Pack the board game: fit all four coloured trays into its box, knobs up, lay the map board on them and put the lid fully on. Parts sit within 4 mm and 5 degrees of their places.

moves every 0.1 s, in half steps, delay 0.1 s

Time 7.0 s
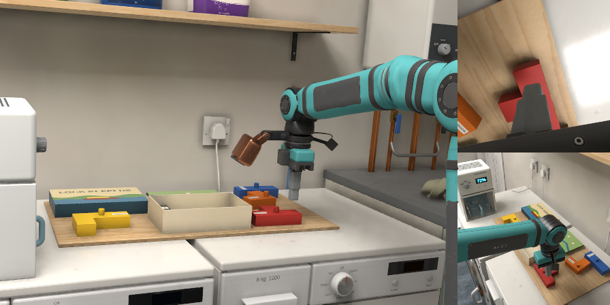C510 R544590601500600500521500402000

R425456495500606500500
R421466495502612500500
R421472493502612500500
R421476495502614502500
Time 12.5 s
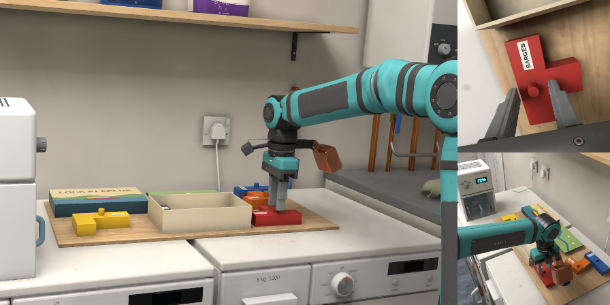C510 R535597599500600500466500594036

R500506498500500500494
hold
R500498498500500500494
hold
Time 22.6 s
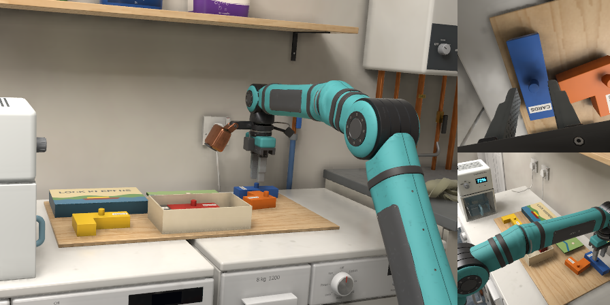C510 R526595662500600500537500407036

R500526496500500500494
R500514498
R500506498500500500494
hold
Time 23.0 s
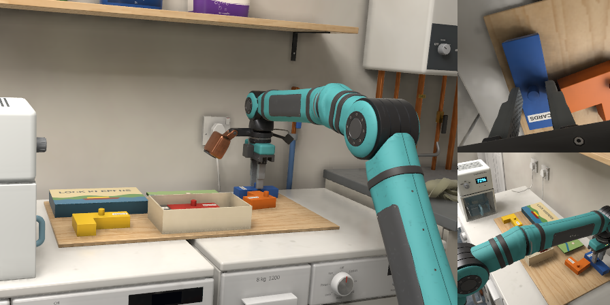C510 R526599662500600500537500407024

R500498498500500500494
hold
R500496498500500500494
hold
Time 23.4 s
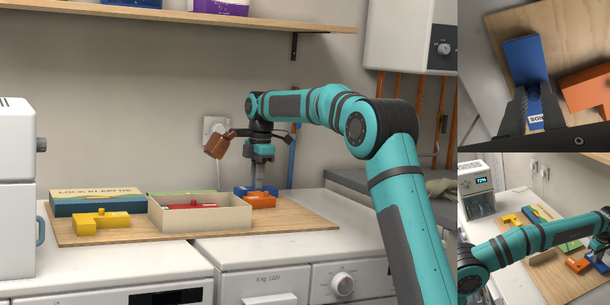C510 R526599662500600500537500407013

R500496496500500500496
R500496496
R500494496502500500496
R500486498502500500504
R500470498
R500442498
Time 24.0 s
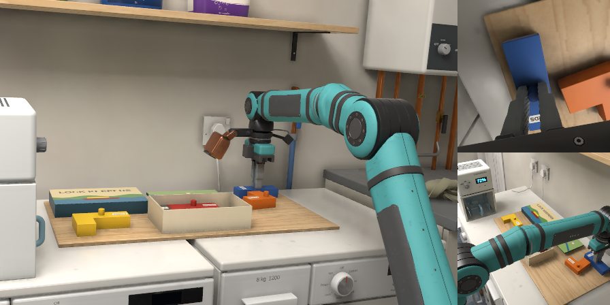C510 R526599662500600500537500407012

R499420492500504500500
R490414463500524500500
R479426428500548500500
R470444395500570500500
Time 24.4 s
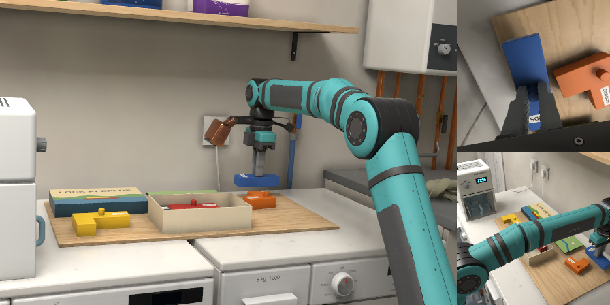C510 R526589661500600500534500406012

R465460375500584500500
R462472367500590500500
R462480364500592500500
R460484362500594502500
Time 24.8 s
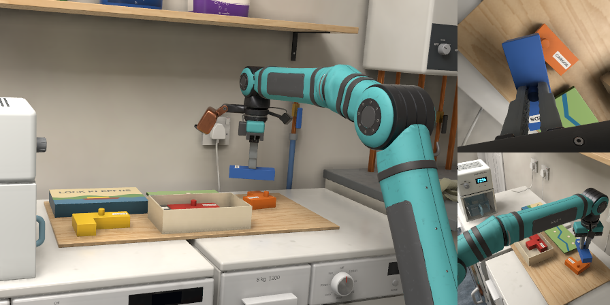C510 R520581643500600500490500401012

R462488362500594502500
R460492362500594502500
R462494367500590500500
R466498379500582500500
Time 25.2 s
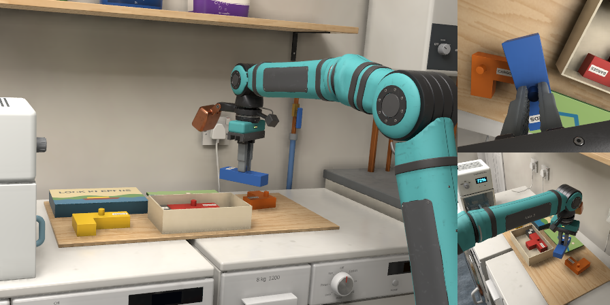C510 R514579620500600500440500420012

R472504395500572500500
R478510418500556500500
R483514442500540500500
R490516465498524500500
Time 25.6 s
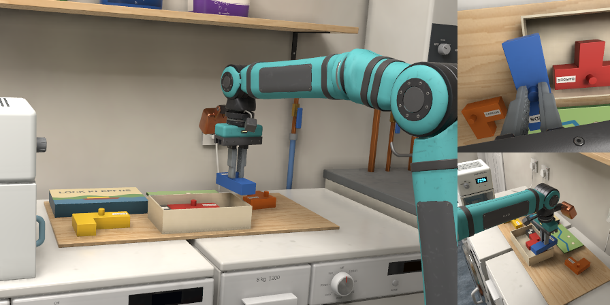C510 R509580602500600501411501453012

R496516482
R499510492
hold
hold
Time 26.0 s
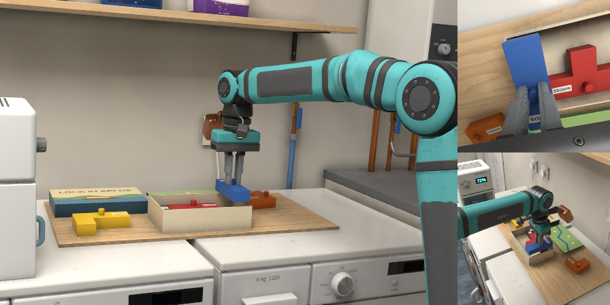C510 R507583597500600500407500463012

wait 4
R502498500
hold
hold
R504502500502500502500
R504506500
hold
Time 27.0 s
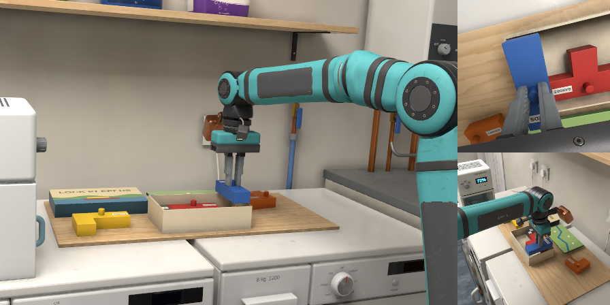C510 R507584597500600500407500463012

R502504500500500502500
R502508500
R502518498
R502532498
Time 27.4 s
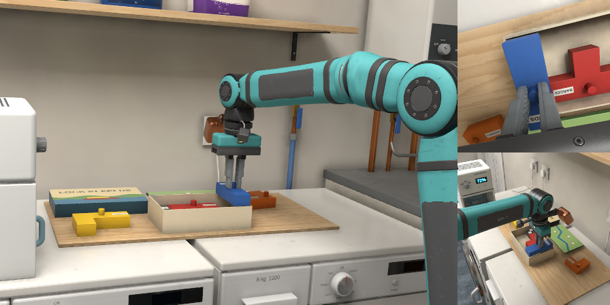C510 R508586598499600500407499463012

R500544498
R500550500
R500548500
R502540498
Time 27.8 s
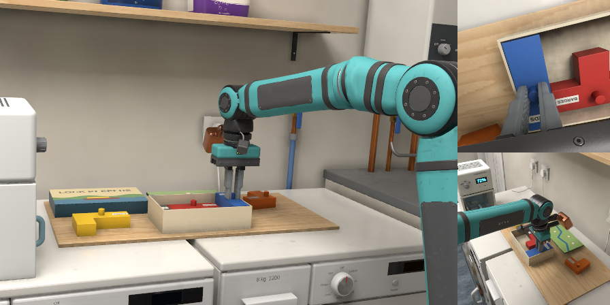C510 R507593598499600500407499463012

R502532498
R502518498
hold
hold
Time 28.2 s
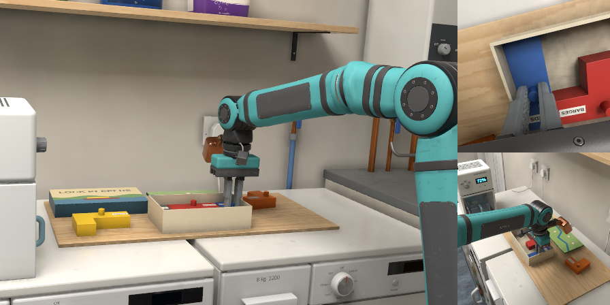C510 R507598598499600500407499463012

R500500498500500500510
R500498498500500500506
hold
R502496500
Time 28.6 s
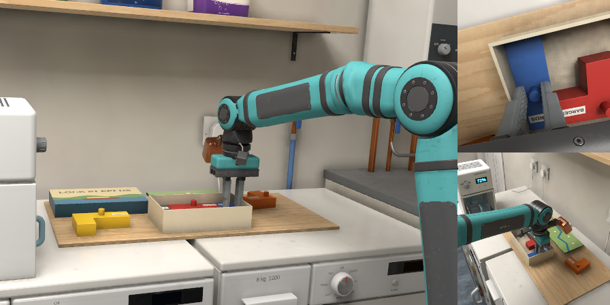C510 R507598597499600500407499463018

R502486500
R502470498
R502440498
R504420504500500500517
R525430539500496500500
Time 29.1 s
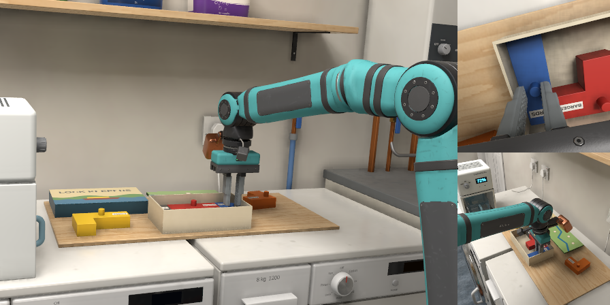C510 R508595597499600500407499463018

R547458577500492500500
R567488609500488500500
R575500622500486498500
R577504624500484498500
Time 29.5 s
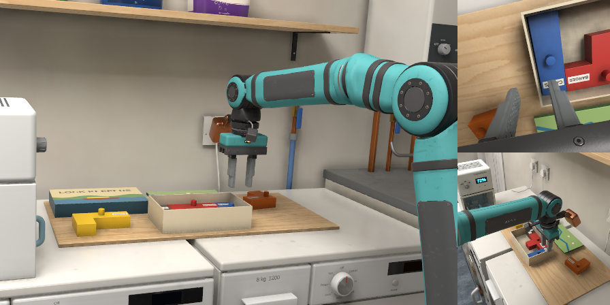C510 R513586608499600500409499460035

R575510620500484498500
R569516611502486500500
R562520597502488500500
R545520571
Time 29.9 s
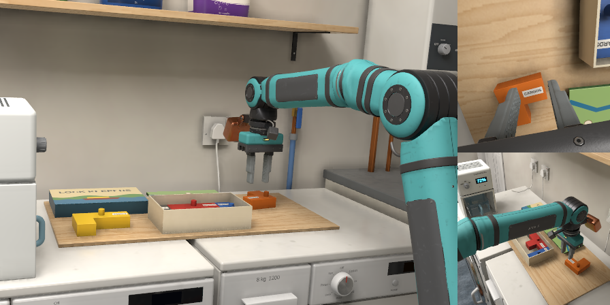C510 R526588628499600499412499452035

R527520545
R512512519502498498500
R505506505
hold
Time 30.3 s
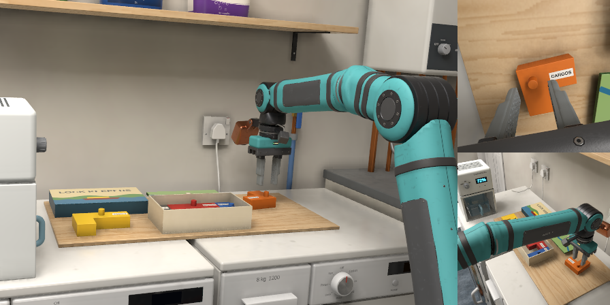C510 R532591638500600500414500449035

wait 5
R500496496
hold
hold
R498504496
R498514496
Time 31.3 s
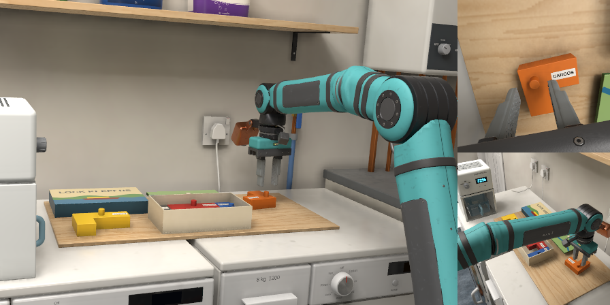C510 R532592638500600500414500448035

R498526498
R500532498
R500530498500498500500
R500524498500498500494
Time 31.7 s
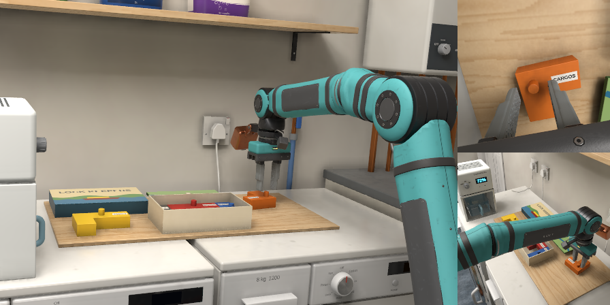C510 R532596638500600500414500448035

R500514496
R500506498500500500494
hold
R500496498500500502494
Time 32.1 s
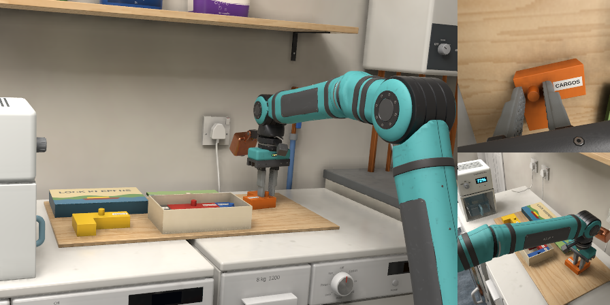C510 R531599638500600500415500448023

hold
R500496496500500500494
hold
R500498498500500500496
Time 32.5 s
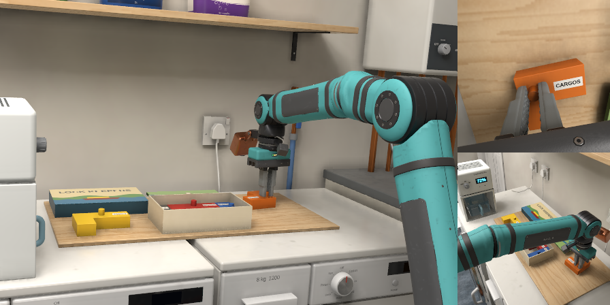C510 R532599638500600500415500448013

hold
R500496498500500500496
R500484498500500500504
R500470496
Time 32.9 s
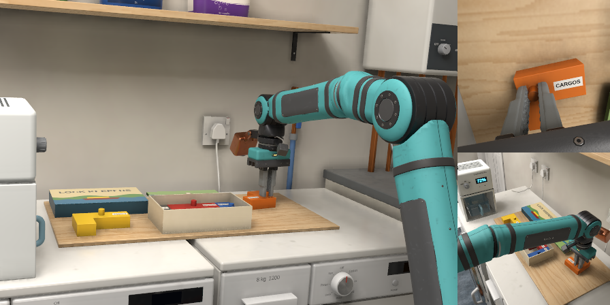C510 R531599638500600500415500448013

R493444489500490500500
R482424480500476500500
R461418462502448500500
R441424446502422500500
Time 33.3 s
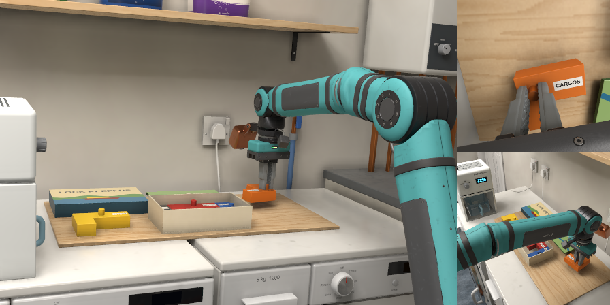C510 R531592637500600500417500444012

R423438428500398500500
R412450422500384500500
R408464416498378500500
R405474414498376500500
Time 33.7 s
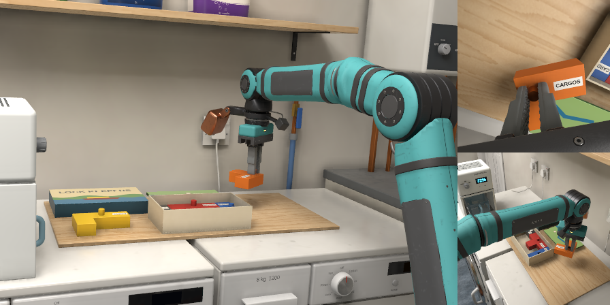C510 R519581627500600501457501410012

R407480414498374500500
R407484414500374500500
R407488414500374502500
R405494414498374500500
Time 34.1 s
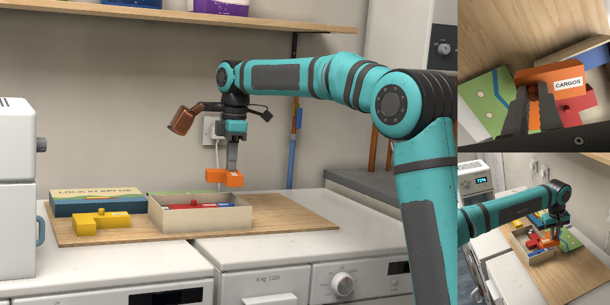C510 R504578613500600501528500404012

R405498414498374500500
R405502414498374500500
R407504414498376500500
R412506418500378500500
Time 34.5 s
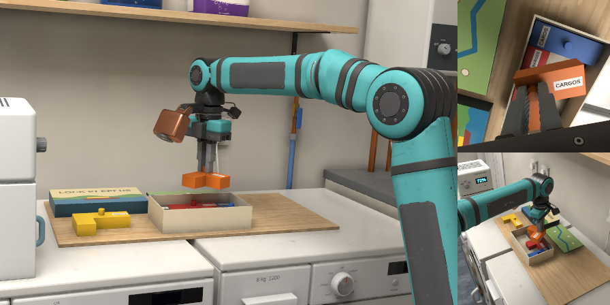C510 R488577599500600501585500448012

R419510425500390500500
R430512434500404500500
R446516448498424500500
R461516462498444500500
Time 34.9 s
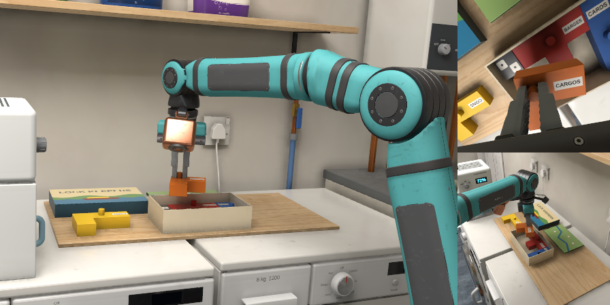C510 R474579587500600501599500511012

R477518477500466500500
R489516489500482500500
hold
R500504498
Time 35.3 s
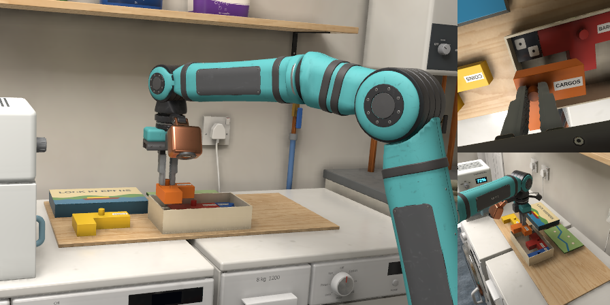C510 R468582582500600500593500536012

hold
hold
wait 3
R504496502
hold
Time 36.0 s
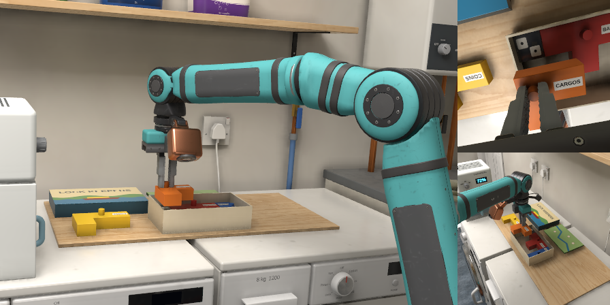C510 R468583582500600500593500537012

hold
R504498500
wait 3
R502506500
R502518500500498502500
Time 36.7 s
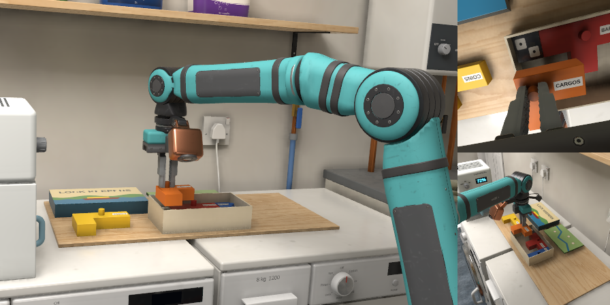C510 R468583582500600500593500537012

R502534500
R504546500
R504552500
R502554500
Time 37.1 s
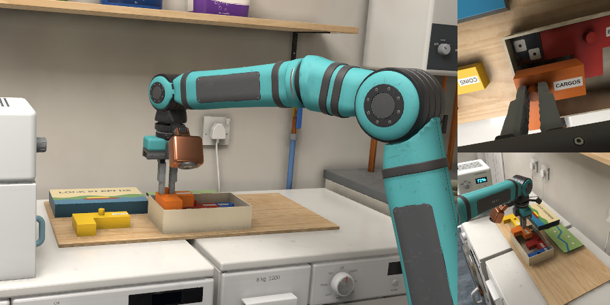C510 R468588582499600500593501538012

R502546500
R502536498
R502520500
hold
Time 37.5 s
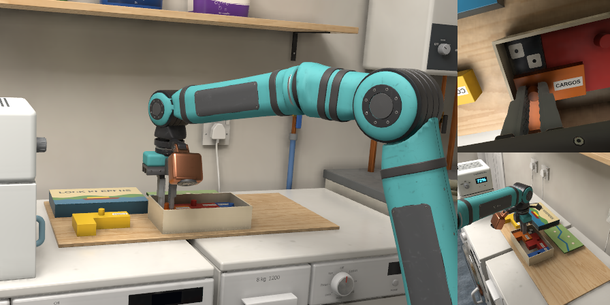C510 R468597582499600500593501538012

hold
hold
R502498498500500500510
R502496498500500500506
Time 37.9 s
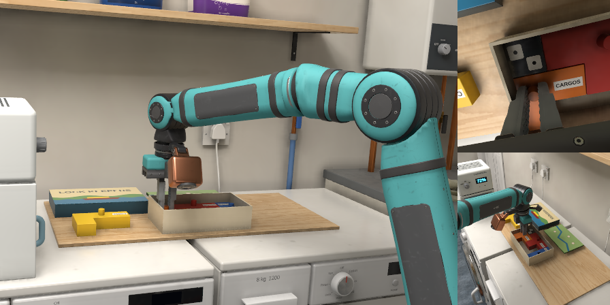C510 R469598582500600500593500538012

hold
R502494500
R502484500
R502468500
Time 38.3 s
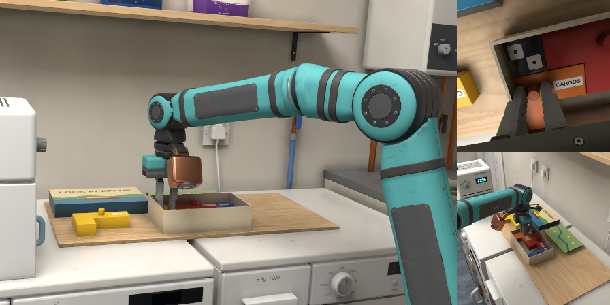C510 R469598582500600500593500538018

R500438498
R491418495500500500517
R452432485
R408462473
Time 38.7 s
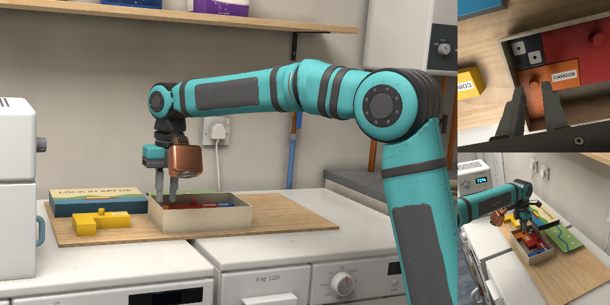C510 R468590582500600500593500538031

R371494463
R360508458
R368516459
R385522463
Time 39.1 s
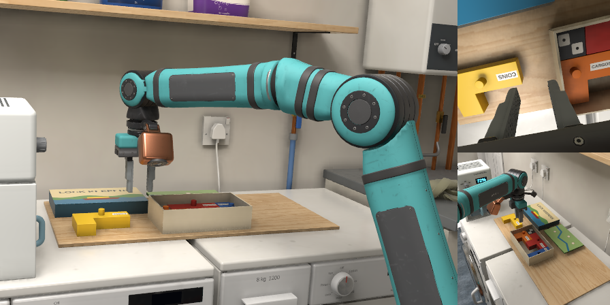C510 R450586577500600500593500538035

R418524473
R450524484500502502500
R477514493
R494506497
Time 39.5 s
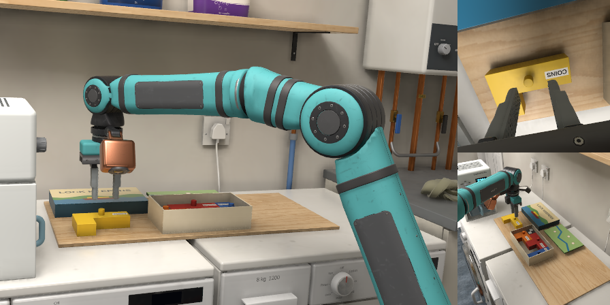C510 R434591572500600500593500537035

hold
hold
hold
R502504500
R502514500
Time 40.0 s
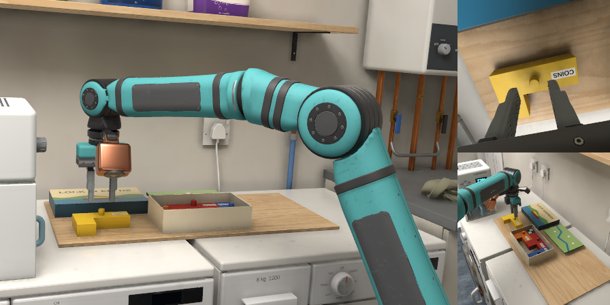C510 R433592571500600500593500537035

R502526500
R502532500
R502532500
R502524500500500500494
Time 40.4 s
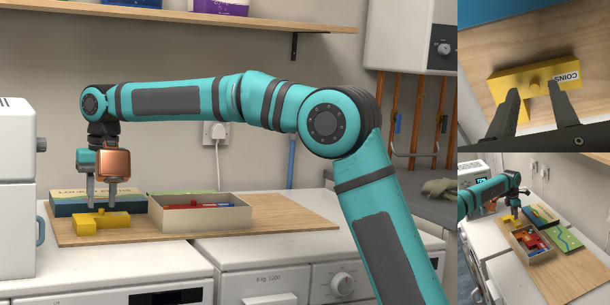C510 R433595571500600500593500537035

R504514500
R504506500500500500494
hold
R502498500500500500494
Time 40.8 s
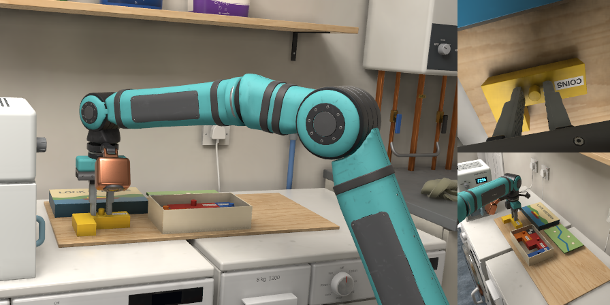C510 R433599571500600500593500537024

R502496500
R502496500500500500494
hold
R502496500500500500495
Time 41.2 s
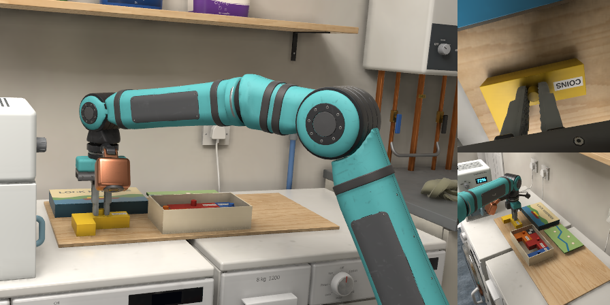C510 R433599572500600500593500537013

hold
R502494500
R504484500
R506470499500504500500
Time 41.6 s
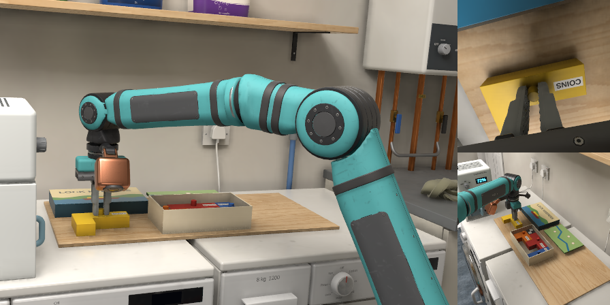C510 R433599572500600500593500537013

R516448502500518500500
R529434503500538500500
R547428507500566500500
R563432509500590502500
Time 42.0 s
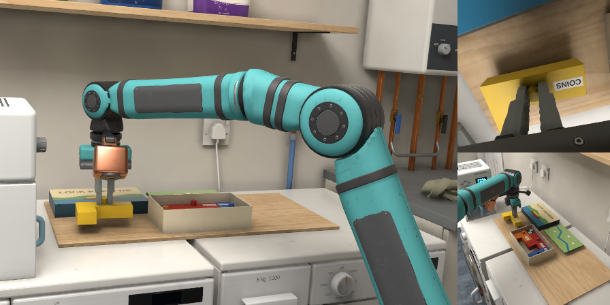C510 R435591572501600500597499524013

R576442511500610502500
R582454511500620502500
R584464510500624500500
R584472512500626500500
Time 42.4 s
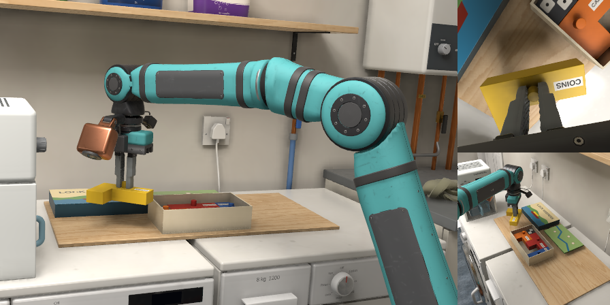C510 R447582574500600500593500463013

R584476512500626500500
R586480512500626500500
R586484510500626500500
R586488510500626500500
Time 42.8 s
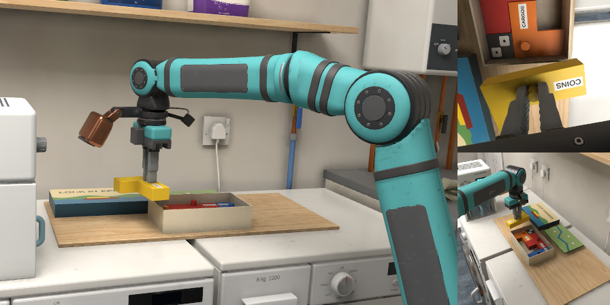C510 R461579576500600500544499410013

R586490512502626500500
R586494512502626500500
R586498512502626500500
R584502510500626500500
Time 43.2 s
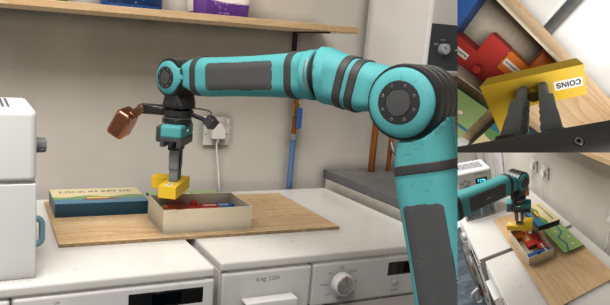C510 R475578578500600500472500404013

R578506509500618500500
R569508508500606500500
R557512505502584500500
R543516505502562498500
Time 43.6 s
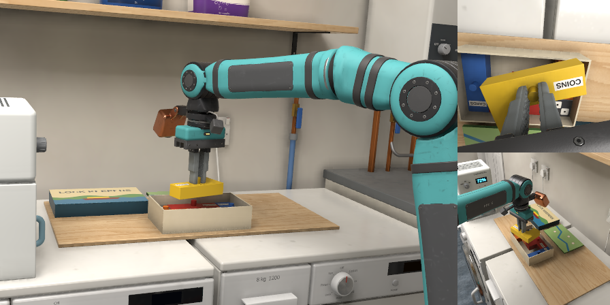C510 R487580580499600499418499442013

R527516503502538498500
R514516500
R506510499500508500500
hold
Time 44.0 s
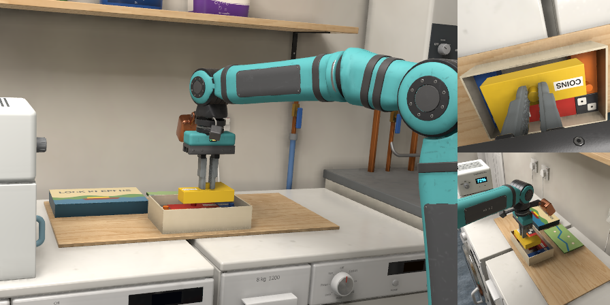C510 R492583580500600500408500462013

hold
hold
R500502498
R500506498498500502500
hold
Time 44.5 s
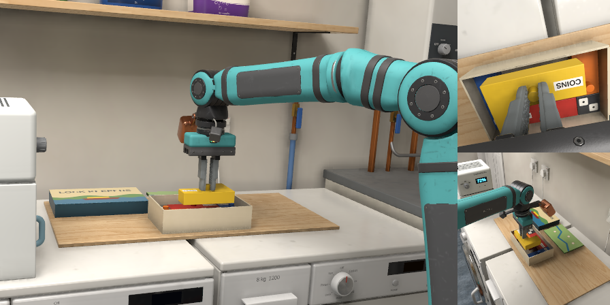C510 R492583580500600500407500463013

R502504498
R502508498
R502518498
R502532500
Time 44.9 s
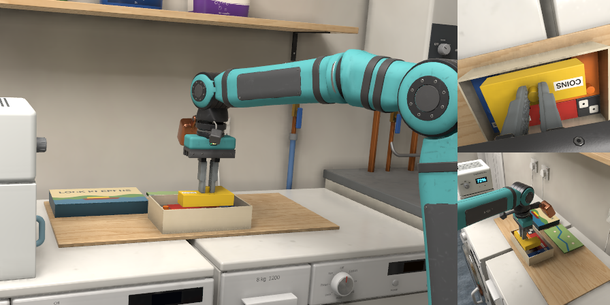C510 R492585580499600499407499463013

R502544500
R502548500
R502548498
R502540498
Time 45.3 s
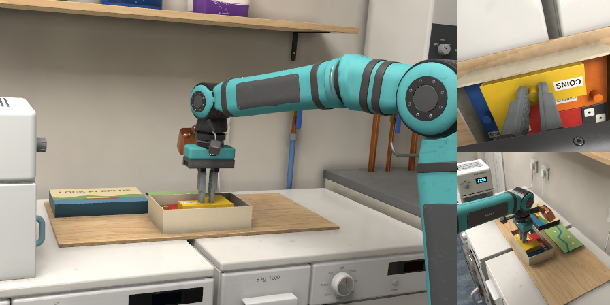C510 R492592580499600499407499463013

R502532498
R502518500
hold
R502500498
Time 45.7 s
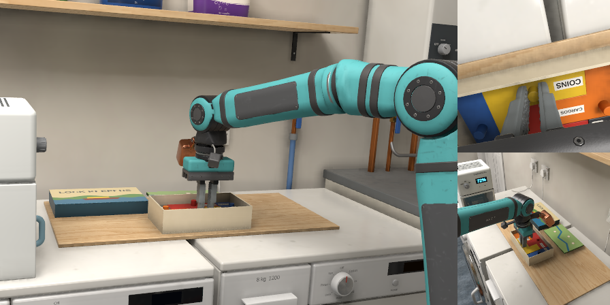C510 R492598580499600499407499463013

hold
hold
R502496498500500500510
R502496500500500500506
hold
